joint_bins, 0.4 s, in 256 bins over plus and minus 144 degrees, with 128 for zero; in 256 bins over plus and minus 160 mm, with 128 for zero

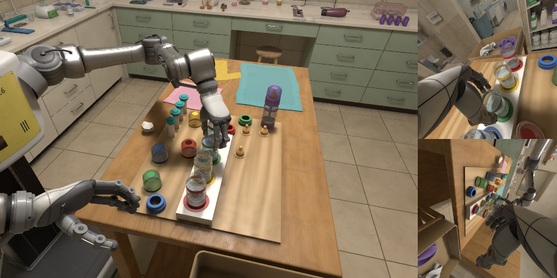R joints 73 81 -73 136 39 -27 -22, 619 -149 1052, 90 10 -42, -18 97 -16, 78, tips 11 4 134, 25 98 136, 6 98 135, -11 99 131. L joints 63 67 -47 110 82 -65 19, 674 238 978, -3 -4 -100, -79 61 0, 57, tips 12 -12 134, 26 -86 135, 7 -86 135, -11 -46 61. Torso joints 625. Base. Camera 858 -357 1499, -24 73 -64, 94 33 2

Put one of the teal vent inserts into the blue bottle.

128 128 128 128 128 128 128 191 128 128 128 128 128 128 128 128 128 128 128 128 130 132 131 131 132 124 130 148 128 125 128 128 128 128 128 129 128 128 128 132 128 128 128 128
